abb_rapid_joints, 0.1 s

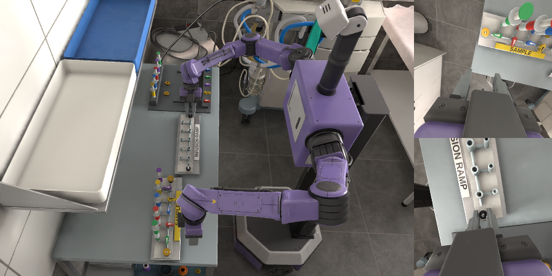R joints 66 53 109 95 -60 -91 -25, 529 -191 34, 0 37 -93, 100 0 0, 18. L joints 153 55 15 92 -33 -88 40, 500 440 163, 0 0 -100, 5 -100 0, 50. Torso joints 768. Camera 496 864 1159, -3 -63 -78, -100 0 4
T_ROB_R: MoveAbsJ [65.9,53.0,108.7,95.3,-60.2,-91.2,-25.1], vmax, fine, tool0;
T_ROB_R: g_MoveTo 18.5;
T_ROB_L: MoveAbsJ [153.2,54.7,15.2,92.5,-32.6,-88.4,40.0], vmax, fine, tool0;
T_ROB_L: g_MoveTo 49.9;
Set_torso [768.1];

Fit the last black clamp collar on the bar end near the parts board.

T_ROB_R: MoveAbsJ [65.9,52.8,108.8,94.7,-59.4,-91.6,-25.8], vmax, fine, tool0;
T_ROB_R: g_MoveTo 33.5;
